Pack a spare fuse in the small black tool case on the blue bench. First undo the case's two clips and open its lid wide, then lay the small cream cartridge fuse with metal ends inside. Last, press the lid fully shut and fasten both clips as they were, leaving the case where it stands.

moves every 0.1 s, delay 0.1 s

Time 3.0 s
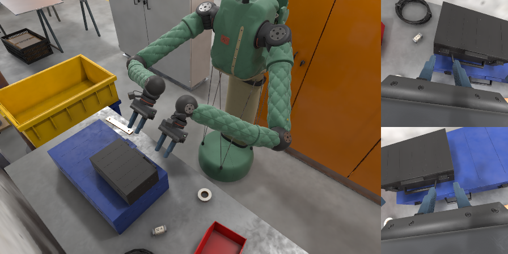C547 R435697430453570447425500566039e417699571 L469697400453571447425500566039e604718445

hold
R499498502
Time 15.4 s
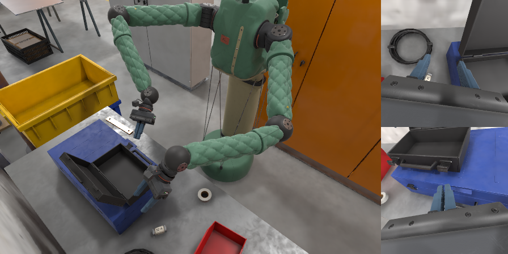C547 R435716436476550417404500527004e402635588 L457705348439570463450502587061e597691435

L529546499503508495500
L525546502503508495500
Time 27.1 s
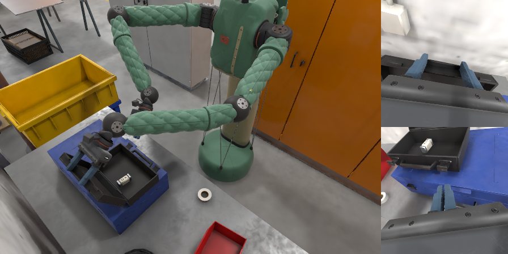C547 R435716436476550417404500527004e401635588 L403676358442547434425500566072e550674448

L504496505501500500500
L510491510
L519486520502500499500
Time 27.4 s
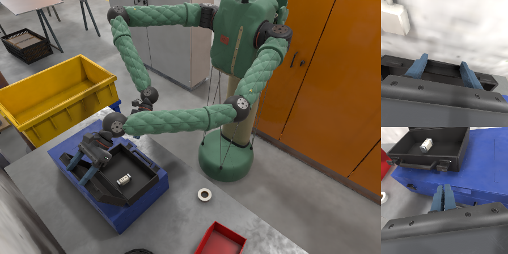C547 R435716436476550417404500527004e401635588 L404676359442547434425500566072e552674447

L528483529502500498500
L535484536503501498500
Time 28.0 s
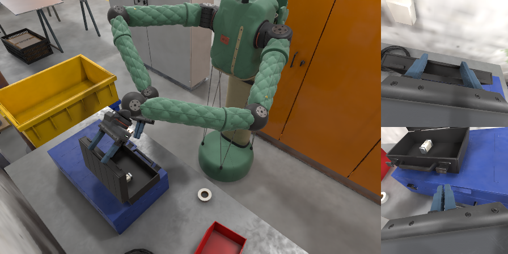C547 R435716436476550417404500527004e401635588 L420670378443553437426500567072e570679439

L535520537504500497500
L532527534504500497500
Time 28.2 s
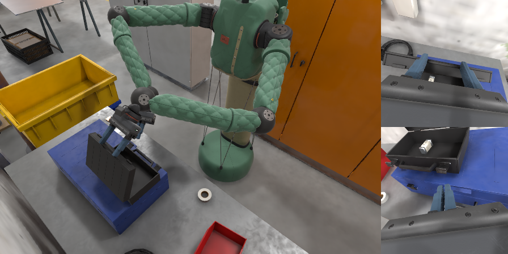C547 R435716436476550417404500527004e401636588 L427672386444555438426500567072e577682437

L530534532504500497500
L525540527504500497500
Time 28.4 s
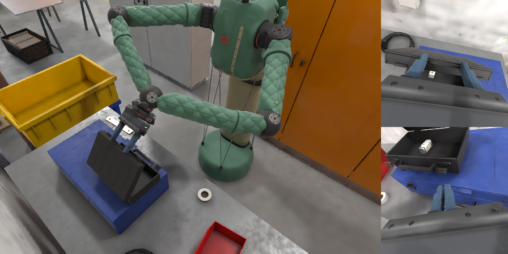C547 R435716436476550417404500527004e401636588 L434677393445557439426501567072e584686436

L521544523504500497500
L516542518504500498500
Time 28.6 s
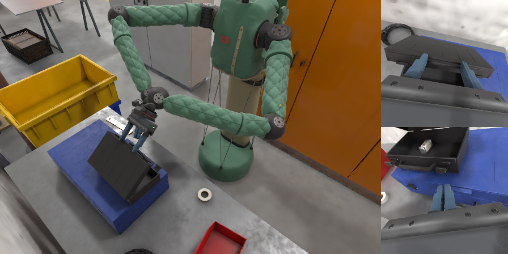C547 R435716436476550417404500527004e401636588 L439685399447560440426501567072e589691436

L511538514503500498500
L506526508502500498500
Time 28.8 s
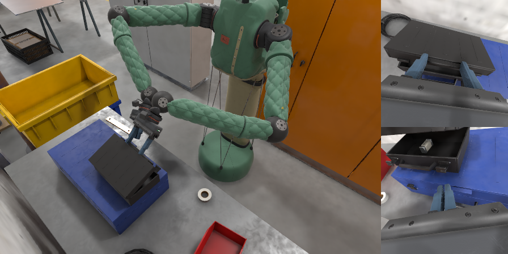C547 R435716436476550417404500527004e401636588 L443694403448562441425500567072e593696437

L503516505
L502509503501500499506
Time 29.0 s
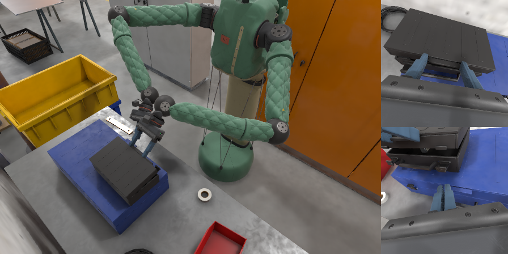C547 R435716436476550417404500527004e401636588 L444700404448563442426500567072e595699438

L501506503501500499500
L501503502
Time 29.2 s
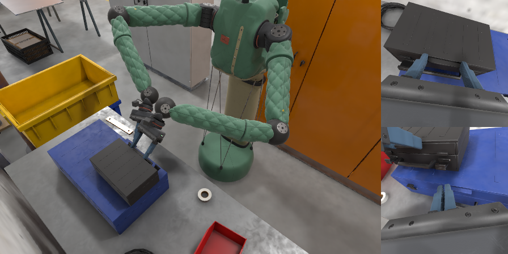C547 R435716436476550417404500527004e401636588 L445703404449564442425500567072e595700438

hold
hold
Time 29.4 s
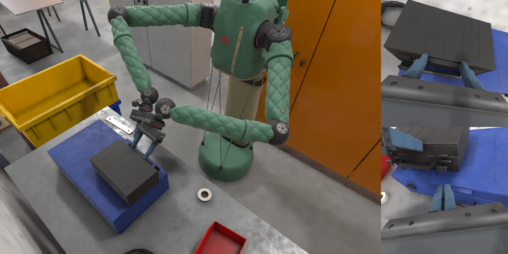C547 R435716436476550417404500527004e401636588 L445704405449564443425500567072e596700438

hold
hold
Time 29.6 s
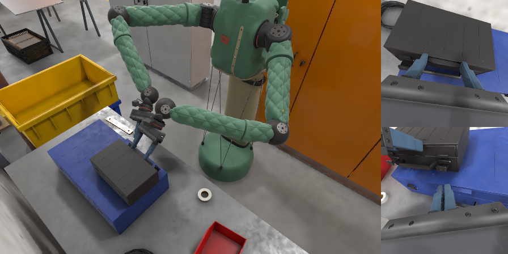C547 R435716436476550417404500527004e401636588 L445704405449564443425500567072e596700438

hold
R500502489e507503483
R500505478e511508473
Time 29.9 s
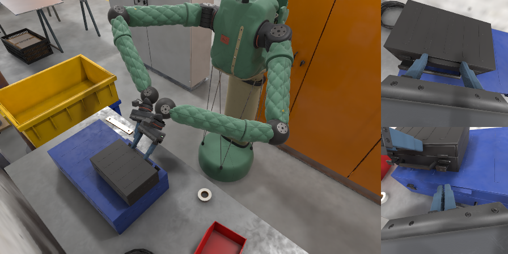C547 R435716436476550417404500527004e401636588 L445704405449564443425500567072e595700438

R498505474e512508472
R494501480e510506478
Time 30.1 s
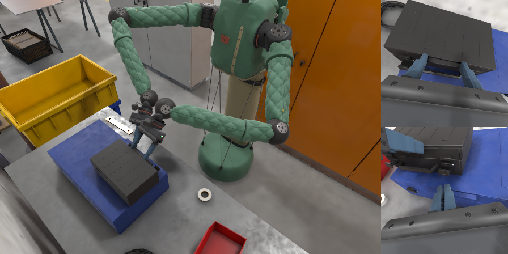C547 R435718430477550417404500527004e403636584 L445704405449564443425500567072e596700438

R493494488
R495489494 L500500502
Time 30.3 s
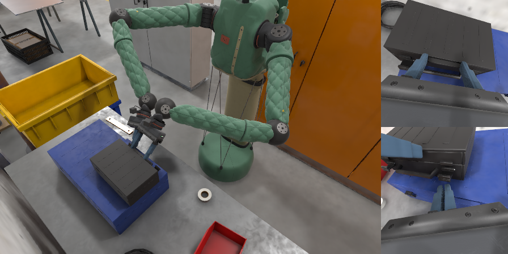C547 R433718426476550417404500527004e405636581 L445704405449564443425500567072e595700438

R496486498
R496483499
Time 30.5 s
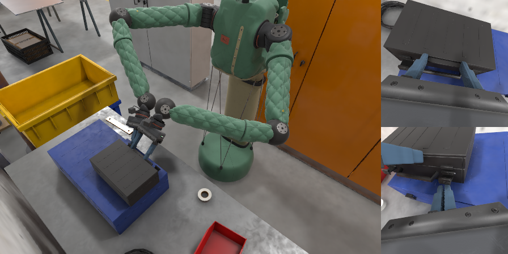C547 R433716425477550417404500527003e406635580 L445704404449564442425500566072e595700438

R496486498
R496489497e506496490
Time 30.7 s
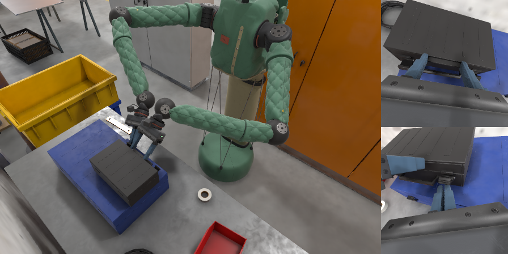C547 R432713424477550417404500527004e406634580 L445704404449564442425500566072e595700438

R496493497
R497493497 L501500502500501500514
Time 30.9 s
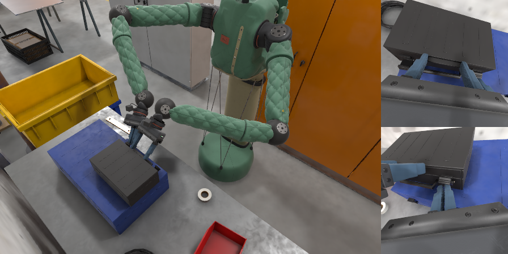C547 R431711423476550417404500527004e407631579 L445704405449564442425500566072e595700438

R498495499
hold
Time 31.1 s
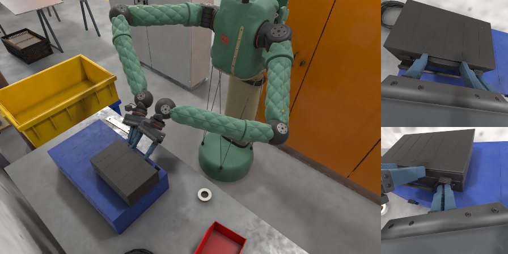C547 R431710422476550417404500527004e407631579 L445704405449564442425500566079e595700438

hold
R500498503 L501497503
R502497507 L506490509
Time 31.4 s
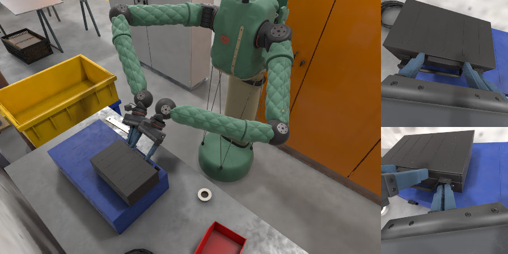C547 R430710422476550417404500527004e407631579 L445704405449564443425500567086e596700438

R504493510501500499500 L514485513500500500478
R505482505505500498500e511476490 L526492505499502501500
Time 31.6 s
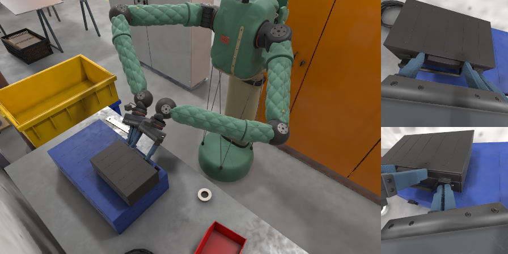C547 R431710423476550417404500527004e406630580 L446703406449564443425500567086e596700438

R505472498509500497500e523456480 L536505494498503502460
R505466492511500497500e525458478 L543515485498504502478
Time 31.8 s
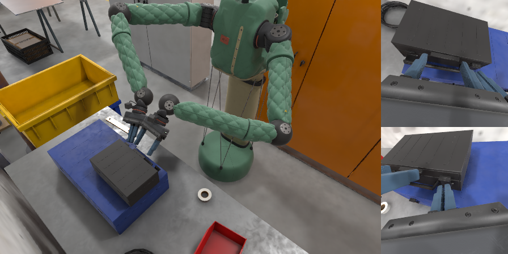C547 R431708425477552418404501527004e407626580 L450701408448564443426500567064e601700437

R502470490511500497500e524467479 L542518484498505502474
R495481483508500498500 L537520483498505503500
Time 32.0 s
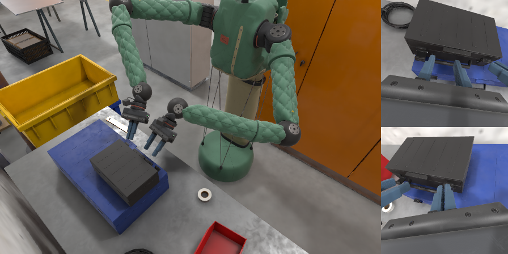C547 R432701423478559422404500527004e412616578 L458704405446562443428500569042e611701437

R490494477 L526522486498504503486
R485503475 L512527488498503502500
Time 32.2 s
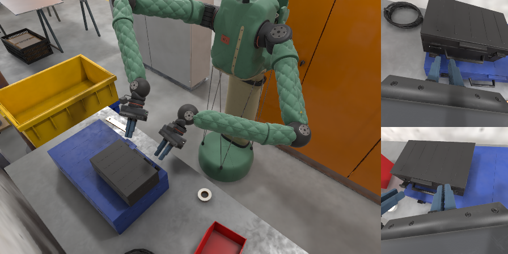C547 R431696418479564426404500527004e417610573 L468709401442559445431500572009e625704438

R483504477e504531476 L498527491
R490508487e499534482 L490515492499501500500
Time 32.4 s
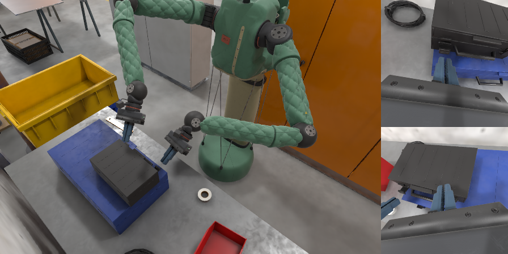C547 R428697412479564426404500527004e418614569 L470715398440558445433500574004e626706439

R495513498e499527487 L489501492
R501507503 L494488495
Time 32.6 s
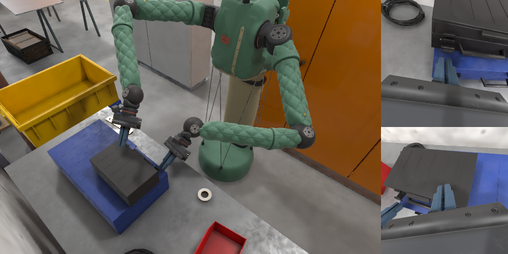C547 R426699410479565427404500527004e417617569 L468719396440558445433500574004e625707439

L499485498
R503501502 L499483499
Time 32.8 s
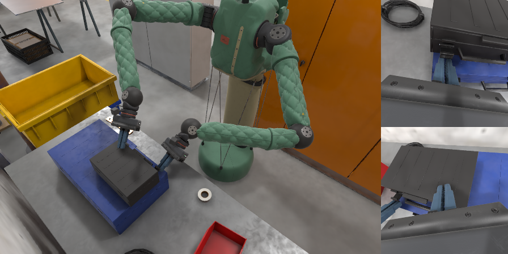C547 R426701409479564426404500527004e417619569 L466717394440558445433500574004e624706439

L497485497
L495489497
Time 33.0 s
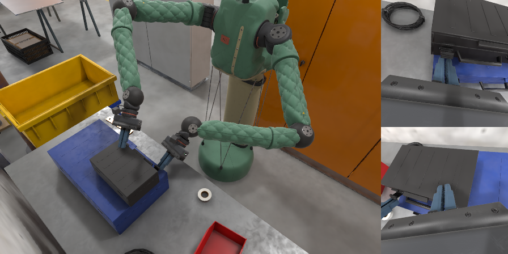C547 R427701410479564426404500527004e417619568 L467714394440558445433500574004e624705438

R500501502 L495492497
L495493498
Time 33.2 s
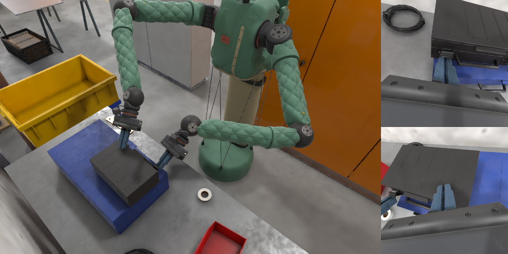C547 R427701409479564426404500527004e417619568 L466712393440558445433500574004e622704438

L496493498
L497495499
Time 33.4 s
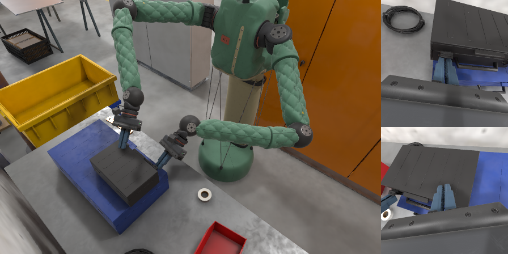C547 R427701409479564426404500527004e417619568 L465711392440558445433500574004e621703438

hold
hold
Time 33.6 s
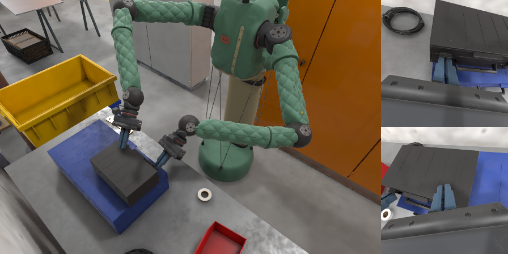C547 R427701409479564426404500527004e417619568 L464710391440558445433500574004e620703437

R500501502
R500500504 L501497502
R503494511 L507492507
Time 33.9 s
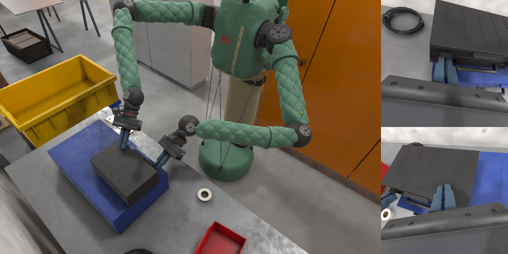C547 R427701409479564426404500527004e417619568 L464710391440558445433500574004e620703437

R506488520500501500525 L514485513500500500527e508494498
R512482536502506499500e496488513 L525475517502501498500
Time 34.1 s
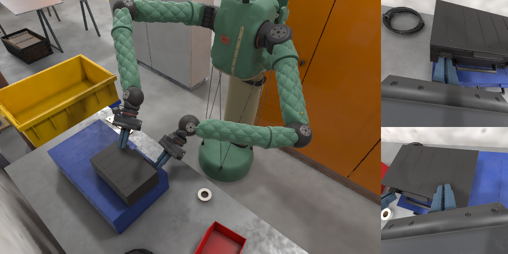C547 R427700410479564426404500527004e416619569 L465710392440558445433500574004e621703437

R518482550503512498540e496483517 L533469518504502495540
R521483556504514498540e497482517 L537467517505502494539
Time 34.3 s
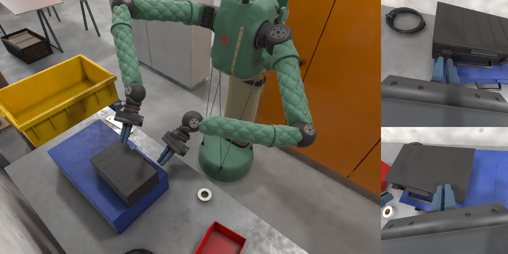C547 R429697416477565427405500530014e415615574 L469705395440559446433500574019e626700436

R520486556504515498538e498484515 L536469516505502493534
R517488550504514498500e500485512 L530474513505501494500
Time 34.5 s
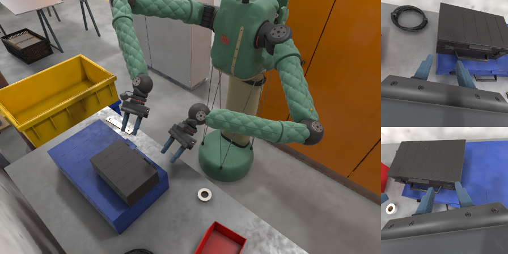C547 R434693431470567433409501542064e413607582 L479697399442564449434500575068e634693435

R514491543504512498506e501488508 L524479511505501495506
R510493531503508499500e501493504 L516486508504501496500
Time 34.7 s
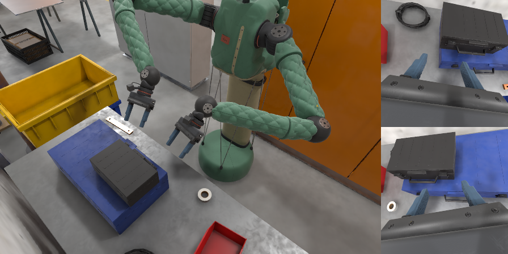C547 R437691438465569436413501549073e413605584 L484693401444567451435500576074e636691435

R506495520502505500500e502497499 L510490505
R502498511
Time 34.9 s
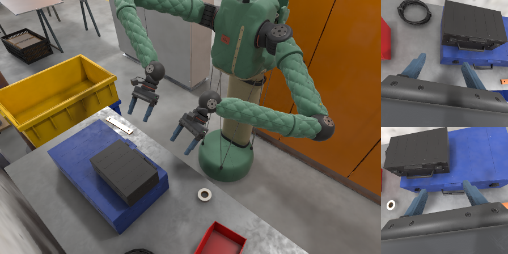C547 R439689445462570440416501554079e413603587 L488690403445570454435500576081e638688435

hold
hold
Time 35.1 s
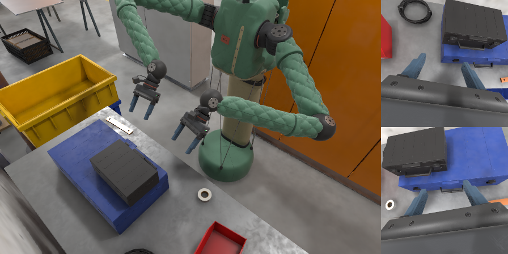C547 R439689447461571441417500555079e413602588 L489689403446571454435500576081e639688435

hold
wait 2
L499498504
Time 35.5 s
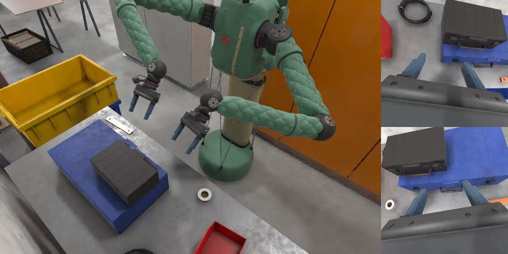C547 R439689447461571441417500555079e413601588 L489689403446571454436500576081e639688435

hold
L499498503
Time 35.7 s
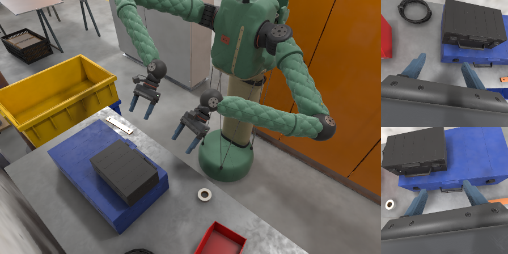C547 R439689447461571441417500555079e413601588 L489689404446571454436500576081e639688435

hold
hold
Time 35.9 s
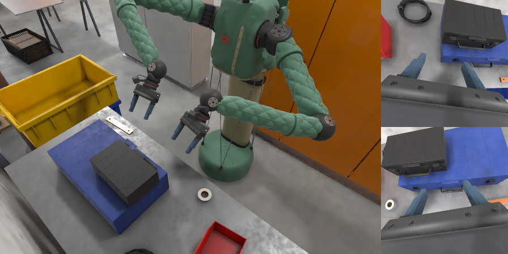C547 R439689447461571441417500555079e413601588 L488689404446571454436500576081e639688435

hold
hold
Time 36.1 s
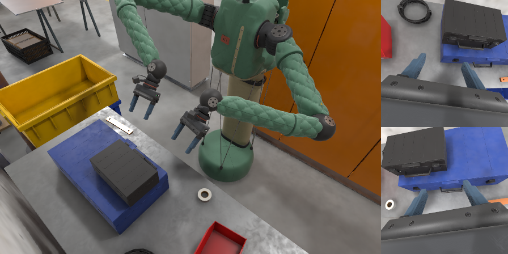C547 R439689447461571441417500555079e413602588 L488689404446571454436500576081e639688435

hold
hold
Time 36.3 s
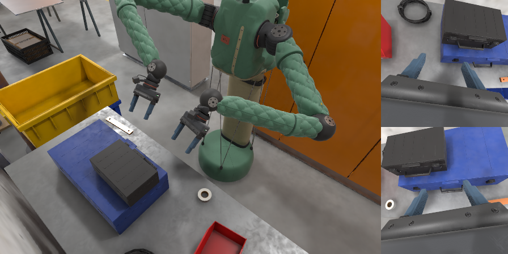C547 R439689447461571441417500555079e413602588 L489689404446571454436500576081e639688435

hold
hold
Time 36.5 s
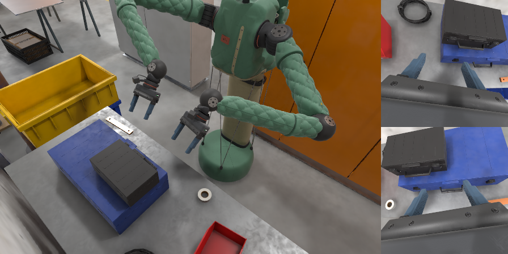C547 R439689447461571441417500555079e413601588 L489689404446571454436500576081e639688435

done
